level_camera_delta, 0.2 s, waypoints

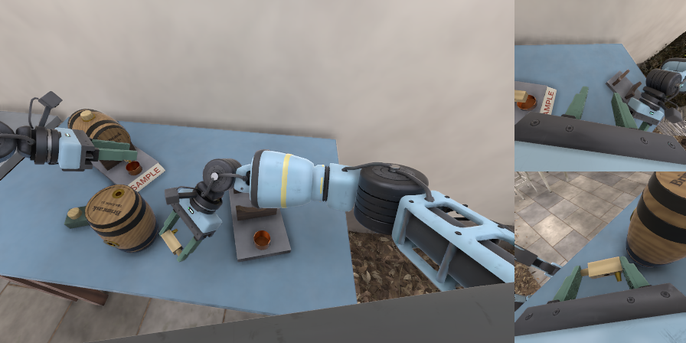R -194 520 215, -59 67 -45, -67 -11 73, 67. L -297 373 371, 68 57 46, 67 -24 -70, 44. Base. Camera 594, 0 77 64, 100 0 0

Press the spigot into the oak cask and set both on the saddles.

R496477514512495512490 L512499468491494488500 B500500500
